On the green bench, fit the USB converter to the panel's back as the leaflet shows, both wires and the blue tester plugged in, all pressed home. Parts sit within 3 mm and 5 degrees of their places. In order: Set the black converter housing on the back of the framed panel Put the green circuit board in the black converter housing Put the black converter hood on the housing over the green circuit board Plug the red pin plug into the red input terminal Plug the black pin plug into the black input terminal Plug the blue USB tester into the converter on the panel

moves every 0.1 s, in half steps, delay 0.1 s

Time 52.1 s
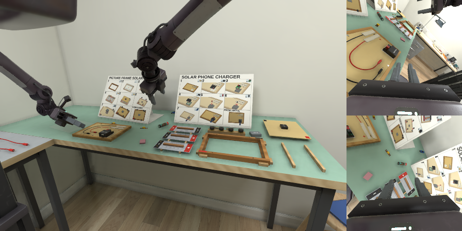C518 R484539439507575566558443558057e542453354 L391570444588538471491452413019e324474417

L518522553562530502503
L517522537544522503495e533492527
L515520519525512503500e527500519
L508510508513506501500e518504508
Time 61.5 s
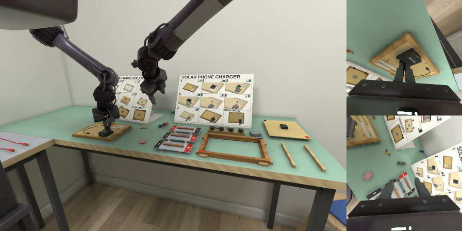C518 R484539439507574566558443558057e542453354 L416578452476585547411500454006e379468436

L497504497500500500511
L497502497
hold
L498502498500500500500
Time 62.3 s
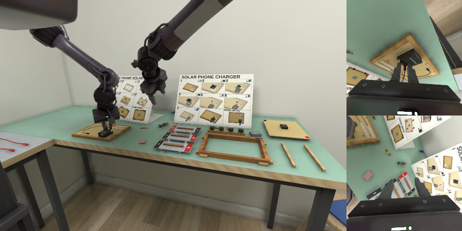C518 R484539439507574566558443558057e542453354 L416577451476585547411500454017e379468436

L508464472499498494500
L502464471495494485500
L482476484485490471500
L467490497478484456500
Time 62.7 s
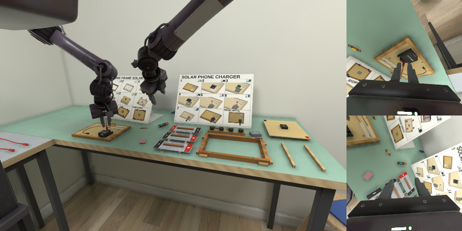C518 R484539439507574566558443558057e542453354 L418571446482588543413506451017e376466437

L458498503472482449500
L458500505470482447500
L459500507467480446500
L461500509465480446500
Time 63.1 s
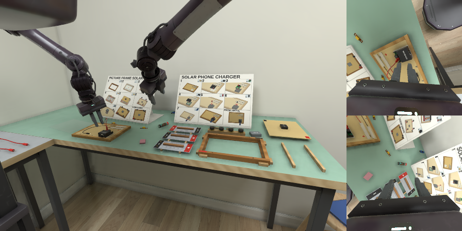C518 R483539439507574566558443558057e542453354 L409570447512597523427524436017e345455439

L461502509464480449500
L459502511463482453500
L458502512461484455500
L459504511462484457500
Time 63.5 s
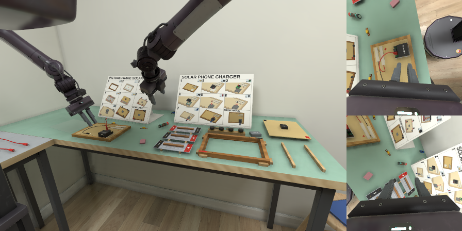C518 R484539439507574566558443558057e542453354 L400571450545589500448527419017e324452430

L461506511461484462500
L463508510461486464500
L469510509461490464500
L471514507462492468500
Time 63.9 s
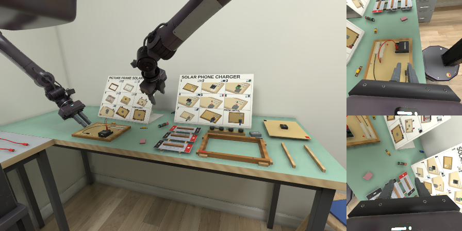C518 R483539439507574566558443558057e542453354 L391573453570570482464513408017e321457425

L482518504472494476500
L494520499482496485500
L499512496490498494500
hold
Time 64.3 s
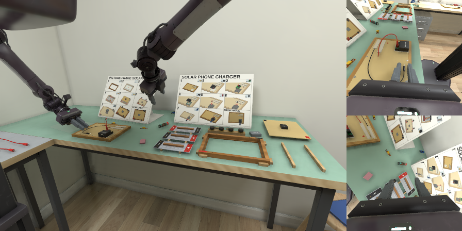C518 R483539439507574566558443558057e542453354 L388577454580553473468500405017e328469424

hold
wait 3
L502500498
L503498497
hold
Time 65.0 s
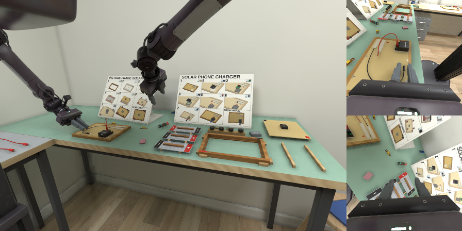C518 R484539439507574566558443558057e542453354 L388577454580553473469500405017e329470424

hold
hold
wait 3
L503510497
L507522494502498500500
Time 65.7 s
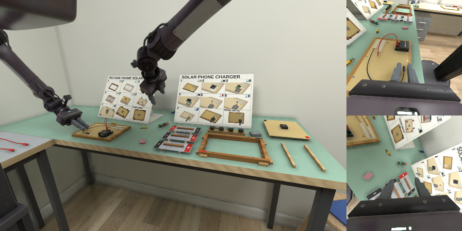C518 R484539439507574566558443558057e542453354 L388578454580553473469500405017e330471424

L509524494
L505520497500498500483
L505512497
hold
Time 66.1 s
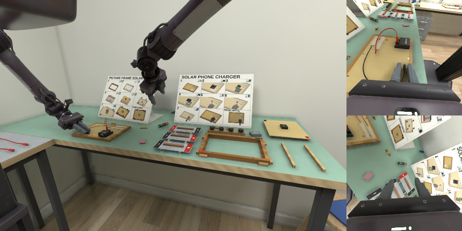C518 R484539439507574566558443558057e542453354 L390583453581553474470500405017e333475423

hold
hold
hold
L502498498
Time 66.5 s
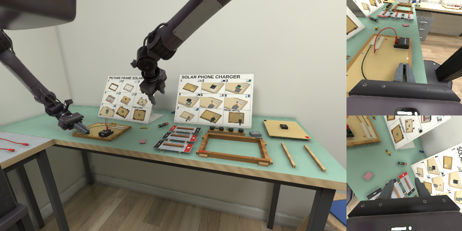C518 R484539439507574566558443558057e542453354 L390583453581553474470500405006e333475423

L502482498
L502462498502500502500
L507452496512502508500
L516452490522506518500
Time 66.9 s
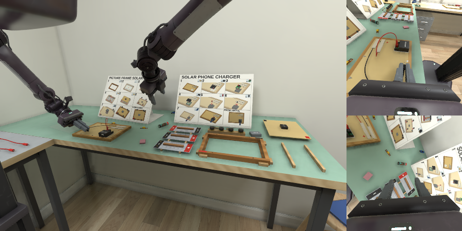C518 R484539439507574566558443558057e542453354 L391576453579556476469503405006e327467424

L525464484533508527500
L531478485540510534500
L535486484543514537500
L536490486542516542500
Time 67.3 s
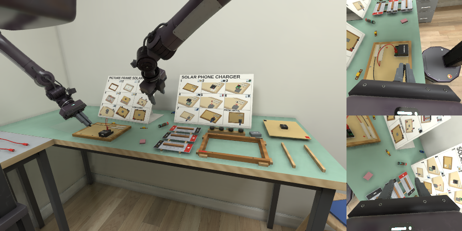C518 R484539439507574566558443558057e542453354 L397571450562578490459521411006e320454426

L536494486543518544500
L534494486543518548500
L534496488542520552500
L536496488541522554500
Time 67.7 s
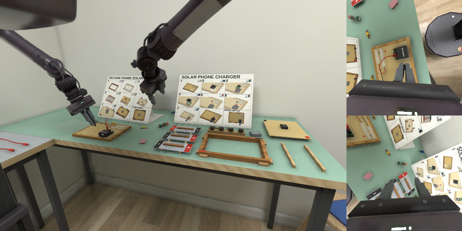C518 R484539439507574566558443558057e542453354 L404570447535593509441529425006e324452430

L536498488537522555500
L535498492535520554500
L536500494531518555500
L536504496528516551500
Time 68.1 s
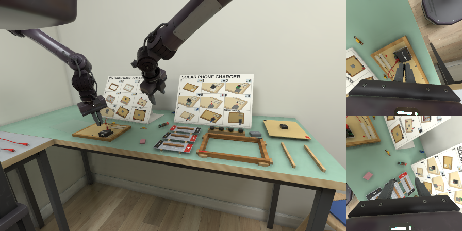C518 R484539439507574566558443558057e542453354 L413570445495594535417516446006e357460440

L531512503522514544500
L523520513516508533500
L510520524508502517500
L501516531
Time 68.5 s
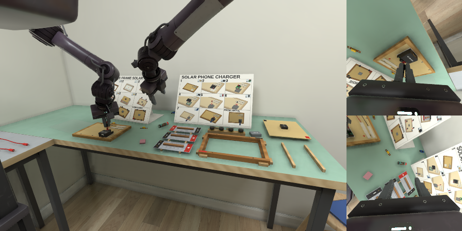C518 R484539439507574566558443558057e542453354 L419573448476585547411501454006e378467436

L496510519500500500500
L497502505
hold
hold
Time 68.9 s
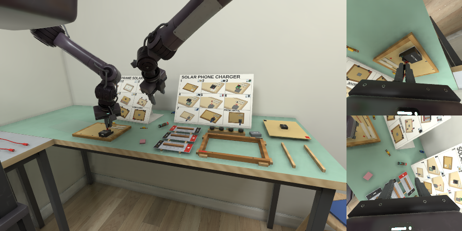C518 R484539439507574566558443558057e542453354 L418574452476585547411500454006e380468436

hold
hold
L496500499
L493500497
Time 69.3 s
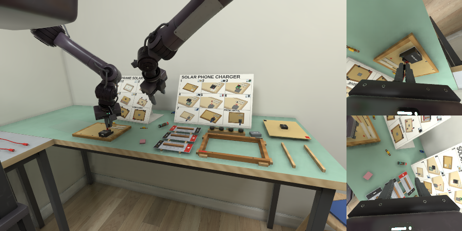C518 R484539439507574566558443558057e542453354 L419574451475585547411500454006e380468436

hold
L498500498
hold
hold
hold
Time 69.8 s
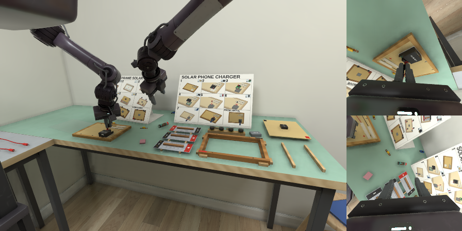C518 R484539439507574566558443558057e542453354 L418575451475585547411500454006e380468436

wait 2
L500502500
L500504500500502500500
L500504498
hold
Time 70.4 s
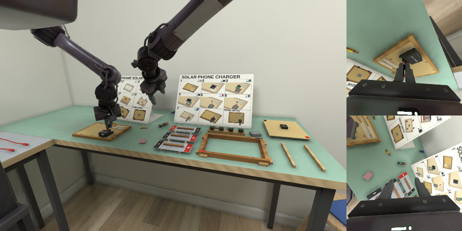C518 R484539439507574566558443558057e542453354 L419575451476585547411500454006e380468435

L498504498
L498508498
L498510498
L498512498
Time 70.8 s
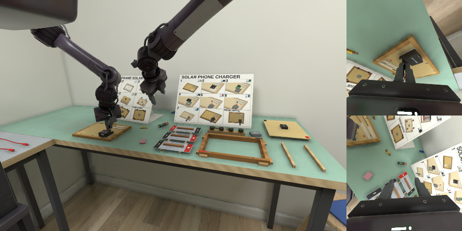C518 R484539439507574566558443558057e542453354 L419577451476584548411500454006e381469435

L496514499
L496514499498500498500
hold
hold
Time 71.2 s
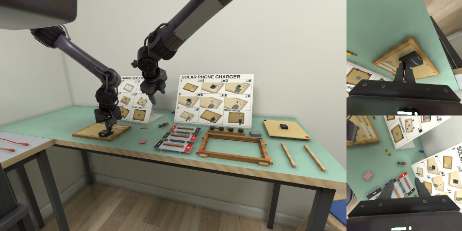C518 R484539438507574566558443558057e542453354 L419578451476584548411500455006e381469434

L496504499
L498502498
hold
hold
hold
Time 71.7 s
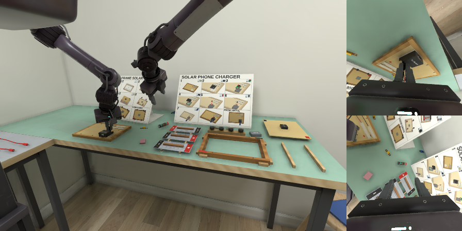C518 R484539439507574566558443558057e542453354 L419578451476585547411500455006e381469435

hold
L498498498
L498494498
L498492500
L498492500
hold
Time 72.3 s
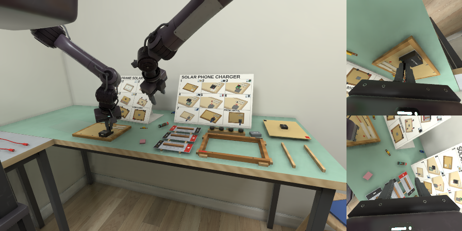C518 R484539439507574566558443558057e542453354 L419577452476585547411500455006e380469435

L498494498
hold
hold
hold
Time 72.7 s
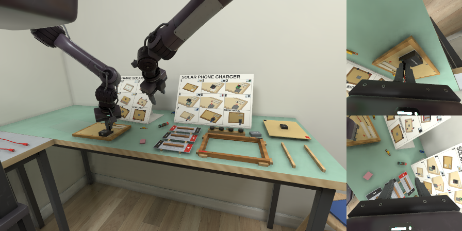C518 R484539439507574566558443558057e542453354 L419577452476585547411500454006e380468435

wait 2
L498502498
L498508498500500500514
L498504498500500500511
hold
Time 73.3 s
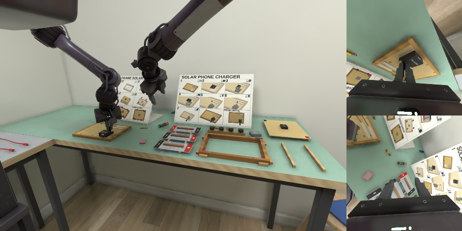C518 R484539439507574566558443558057e542453354 L419578452476585547411500454006e381469435

L498500498
hold
hold
R499498496500500500497 L497496497
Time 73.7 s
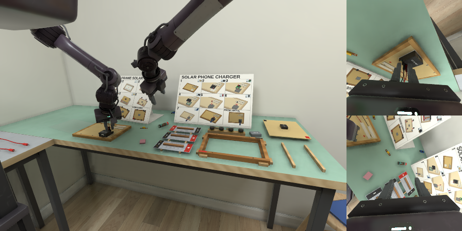C518 R484539439507574566558443558057e542453354 L419578452476585547411500454017e381469435

R512496489500502500500 L503482487
R530494479498506500485 L509466475
R555490463495512505500 L514450470502502500500
R575488450494518508481 L514434470502504498500
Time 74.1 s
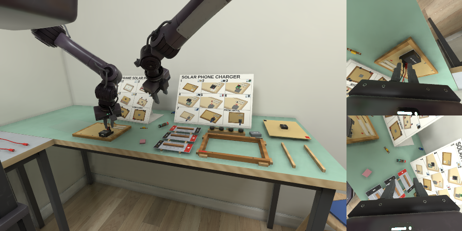C518 R489538436508575565560444557043e543452351 L420573448476585547411500455017e381468435

R586488444492524508500 L514408479502510498500e514434528
R589488441490528508500 L508386492501516496500e525386537
R592486443490530508500 L504376501499520496500e517358537
R590486443490530508500 L501382506499526494500e486372528
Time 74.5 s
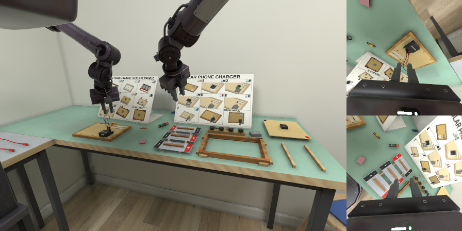C518 R511535422516581556576454546030e547442330 L424548445485585550406504466017e384446443

R586488444489526507500 L503414512498542490500
R575488448491522506503 L504456518495552487500
R553490463495514503500 L502496516495542489500
R534492478496508501500 L501522512498526492500
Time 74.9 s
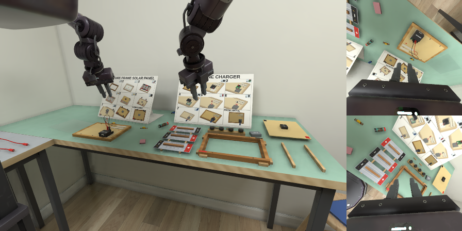C518 R528533411520585548585460535030e546436317 L425537448509587549401511497017e368431446

R518498490 L502522508
R507500496500500500503
R501500496500500500496
L497498497
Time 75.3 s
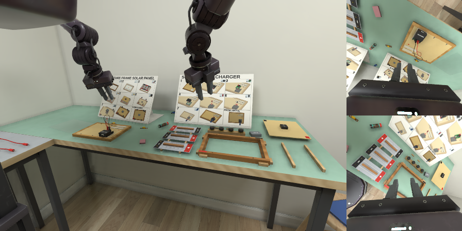C518 R531533410521586547585461534029e545435315 L426540449512587548401513502017e365432446

hold
hold
hold
hold
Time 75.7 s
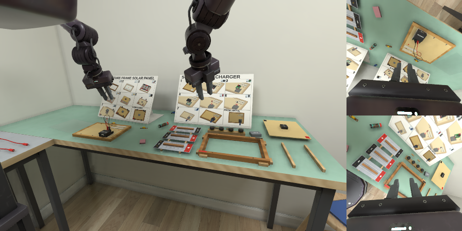C518 R531532409521586547585460534029e545435315 L425539449512587548401513502017e365432446

hold
hold
hold
R496498499
R494496499
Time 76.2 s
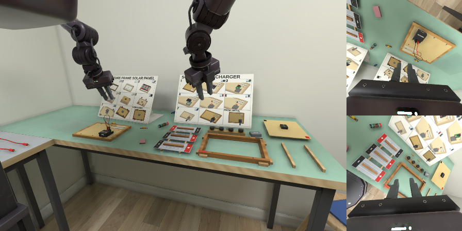C518 R531533410521586547585461534029e545435315 L425539449512587548401513502017e365432446

hold
hold
hold
B502501501
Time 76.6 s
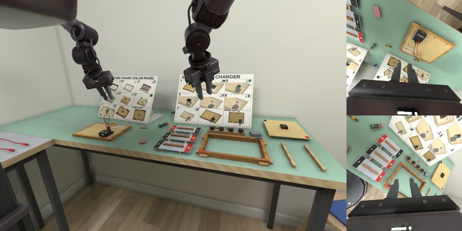C518 R530532410521586547585461534029e545435315 L425539449512587548401513502017e365432446

B508504506
B517508514
B525512522
B532515528
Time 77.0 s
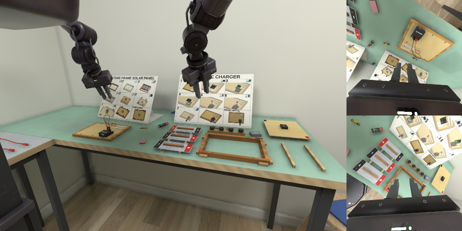C518 R527532421519585549584460537029e545435329 L420539456510587549401513498017e360432451

B538518534
B542520537
B545521539
B546522540
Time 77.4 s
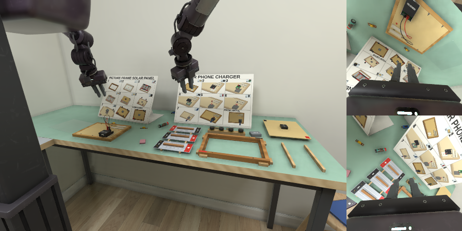C518 R513532454513586550579461547029e542435363 L404540477505587549402513487017e345432465

B545522540
B542520538
B538518534
B533516530
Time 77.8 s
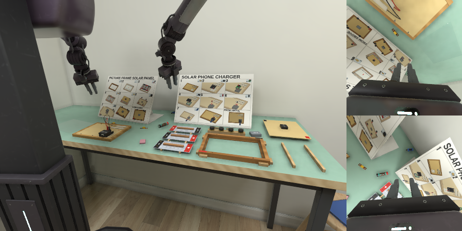C518 R496532486507586551573461556029e536435398 L384540496499587550404513475017e327432477

B527513524
B519508517
B510504509
hold
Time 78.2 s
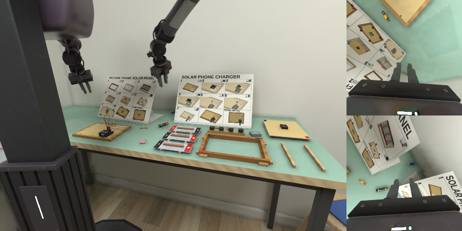C518 R486532500505586551570460560029e531435413 L374540504496587549405513470017e319432481

hold
hold
hold
hold
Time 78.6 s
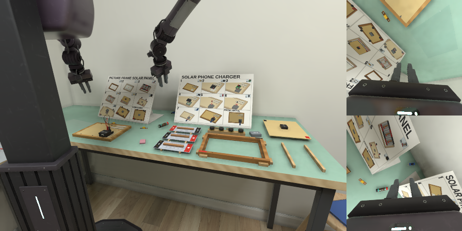C518 R487532499504586552570460559029e531435414 L375539502496587550405513470017e319432481

hold
hold
hold
hold
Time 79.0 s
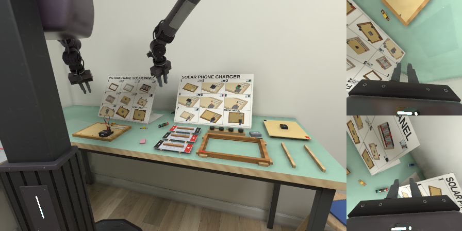C518 R486532500505586551570460560029e531435415 L374540504496587549405513470017e319432481

hold
R504498517496504504500
R512496537491510507500
R517496552487514509500
